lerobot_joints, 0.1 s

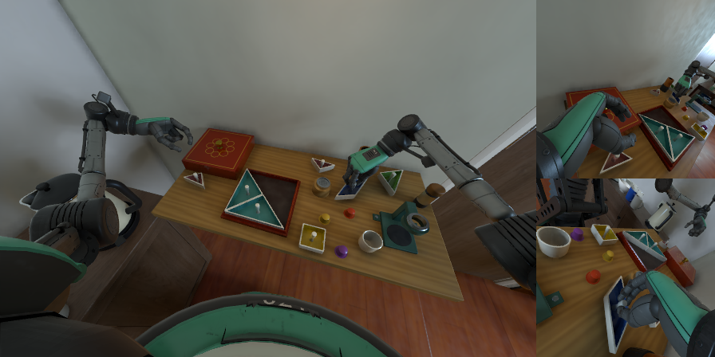R joints 54 34 -45 58 90 -95 -96, 509 -233 57, -1 0 -100, -34 94 0, 6, tips 15 36 124, 24 57 125, 6 57 125, -10 42 57, -22 42 52. L joints 39 30 15 58 79 -103 -16, 506 340 173, -33 -75 -57, -92 40 0, 30, tips 15 -24 124, 23 -69 125, 7 -69 126, -10 -41 66, -21 -39 59. Torso joints 341. Base. Head 8 48. Camera 95 10 543, 63 9 -77, 13 -99 -1
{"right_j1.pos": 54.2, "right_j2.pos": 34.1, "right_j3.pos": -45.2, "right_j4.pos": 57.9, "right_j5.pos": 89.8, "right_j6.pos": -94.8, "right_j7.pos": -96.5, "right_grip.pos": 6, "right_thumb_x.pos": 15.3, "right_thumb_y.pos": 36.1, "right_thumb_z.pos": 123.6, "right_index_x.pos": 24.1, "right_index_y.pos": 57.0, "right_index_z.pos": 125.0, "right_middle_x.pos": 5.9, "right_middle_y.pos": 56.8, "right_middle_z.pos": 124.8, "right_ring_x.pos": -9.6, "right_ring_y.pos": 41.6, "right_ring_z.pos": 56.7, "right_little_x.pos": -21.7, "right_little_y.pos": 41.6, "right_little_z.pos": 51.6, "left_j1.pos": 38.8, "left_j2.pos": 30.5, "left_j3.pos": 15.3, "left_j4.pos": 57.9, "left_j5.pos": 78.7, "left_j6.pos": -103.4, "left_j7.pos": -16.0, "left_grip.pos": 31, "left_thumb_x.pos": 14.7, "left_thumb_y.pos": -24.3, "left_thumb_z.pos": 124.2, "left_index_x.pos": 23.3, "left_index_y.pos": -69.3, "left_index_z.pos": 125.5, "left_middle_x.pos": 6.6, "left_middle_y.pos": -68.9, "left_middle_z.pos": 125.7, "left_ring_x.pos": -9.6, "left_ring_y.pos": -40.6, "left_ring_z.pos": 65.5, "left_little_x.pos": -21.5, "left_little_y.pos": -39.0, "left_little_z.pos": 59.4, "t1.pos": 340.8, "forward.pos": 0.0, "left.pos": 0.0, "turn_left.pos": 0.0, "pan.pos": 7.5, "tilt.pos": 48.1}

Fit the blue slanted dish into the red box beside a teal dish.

{"right_j1.pos": 55.3, "right_j2.pos": 35.4, "right_j3.pos": -44.7, "right_j4.pos": 61.5, "right_j5.pos": 91.0, "right_j6.pos": -96.3, "right_j7.pos": -92.8, "right_grip.pos": 0, "right_thumb_x.pos": 16.2, "right_thumb_y.pos": 46.1, "right_thumb_z.pos": 120.5, "right_index_x.pos": 22.9, "right_index_y.pos": 51.4, "right_index_z.pos": 123.0, "right_middle_x.pos": 5.7, "right_middle_y.pos": 53.2, "right_middle_z.pos": 123.6, "right_ring_x.pos": -9.7, "right_ring_y.pos": 42.0, "right_ring_z.pos": 55.9, "right_little_x.pos": -21.5, "right_little_y.pos": 41.9, "right_little_z.pos": 50.8, "left_j1.pos": 38.7, "left_j2.pos": 30.5, "left_j3.pos": 15.3, "left_j4.pos": 57.9, "left_j5.pos": 78.7, "left_j6.pos": -103.4, "left_j7.pos": -16.0, "left_grip.pos": 31, "left_thumb_x.pos": 14.9, "left_thumb_y.pos": -24.6, "left_thumb_z.pos": 124.1, "left_index_x.pos": 23.3, "left_index_y.pos": -69.3, "left_index_z.pos": 125.5, "left_middle_x.pos": 6.6, "left_middle_y.pos": -69.0, "left_middle_z.pos": 125.7, "left_ring_x.pos": -9.7, "left_ring_y.pos": -40.7, "left_ring_z.pos": 64.7, "left_little_x.pos": -21.0, "left_little_y.pos": -39.1, "left_little_z.pos": 58.8, "t1.pos": 341.0, "forward.pos": -0.1, "left.pos": -0.1, "turn_left.pos": 0.0, "pan.pos": 7.6, "tilt.pos": 48.1}
